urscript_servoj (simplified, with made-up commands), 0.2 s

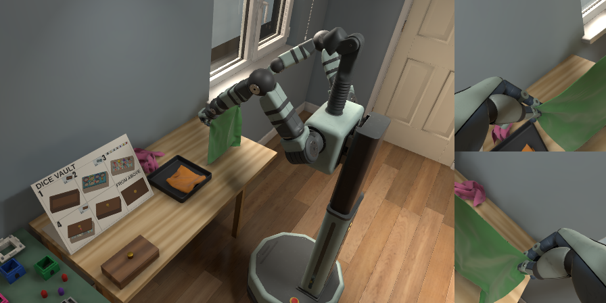R joints 143 20 30 111 19 0 -3, 539 -93 252, -2 27 -96, 100 9 0, 0, tips 12 36 105, 19 42 106, 2 40 106, -10 38 102. L joints 149 12 7 111 -7 -2 1, 547 136 254, -2 -33 -94, -100 7 -1, 0, tips 12 -40 104, 22 -43 106, 2 -39 105, -8 -36 47. Torso joints 734. Base. Camera -263 1276 1194, 41 -67 -62, -82 -57 8
right: servoj([2.4997, 0.3476, 0.5225, 1.9402, 0.3287, 0.0016, -0.0604])
right: rq_move(255)
right: set_thumb([0.012, 0.036, 0.105])
right: set_index([0.019, 0.042, 0.106])
right: set_middle([0.002, 0.040, 0.106])
right: set_ring([-0.010, 0.038, 0.102])
left: servoj([2.5978, 0.2047, 0.1149, 1.9354, -0.1299, -0.0396, 0.0110])
left: rq_move(255)
left: set_thumb([0.012, -0.040, 0.104])
left: set_index([0.022, -0.043, 0.106])
left: set_middle([0.002, -0.039, 0.105])
left: set_ring([-0.008, -0.036, 0.047])
set_torso([0.734])
set_base([0.000, 0.000, 0.0000])

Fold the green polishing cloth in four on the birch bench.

right: servoj([2.5665, 0.3266, 0.5225, 1.9659, 0.3697, -0.0425, -0.0651])
right: set_thumb([0.014, 0.052, 0.098])
right: set_index([0.017, 0.033, 0.102])
right: set_middle([0.004, 0.034, 0.103])
right: set_ring([-0.010, 0.039, 0.102])
left: servoj([2.6601, 0.1983, 0.1235, 1.9758, -0.1170, -0.0579, 0.0339])
left: set_thumb([0.014, -0.055, 0.099])
left: set_index([0.017, -0.032, 0.102])
left: set_middle([0.004, -0.033, 0.101])
left: set_ring([-0.008, -0.035, 0.048])
